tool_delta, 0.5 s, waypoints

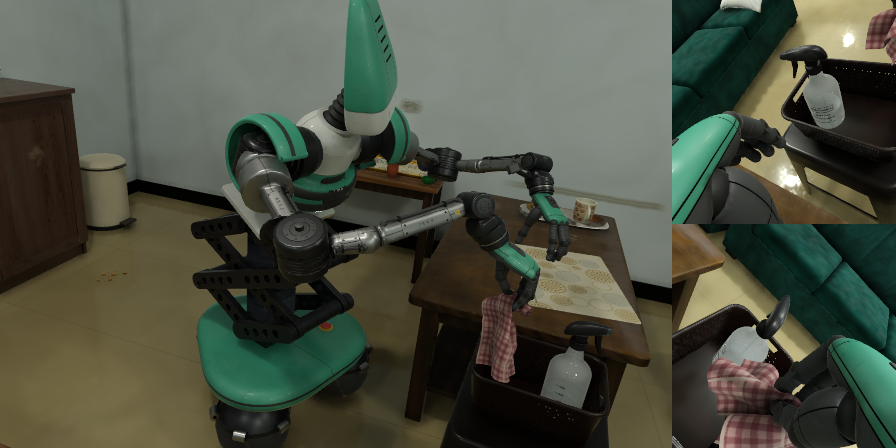R 388 502 894, 1 100 0, 99 -1 -15, 0, tips 18 49 121, 23 60 128, 3 47 123, -12 47 121, -28 49 109. L 541 504 1173, -21 97 -11, -45 0 89, 88, tips 15 5 125, 21 -99 126, 4 -98 125, -12 -99 122, -28 -99 105. Base. Camera 1183, 3 38 93, 100 -8 0

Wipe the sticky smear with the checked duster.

R500500500t503527483i496469486m502494496r500500500l500500500 L500500500500500500501t500500500i500500499m500500500r500499500l500500500 B493560569
